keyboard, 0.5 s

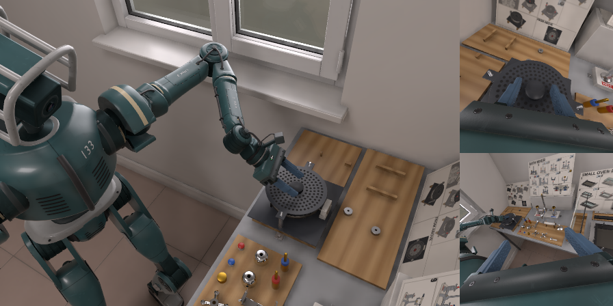R -448 536 261, 88 47 8, 4 10 -99, 110. L 133 863 667, 75 60 -28, -34 0 -94, 58. Base. Camera 994, -4 74 68, 100 6 0

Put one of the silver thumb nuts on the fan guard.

L> d4 r13 w9 i2 q5 j13 x11
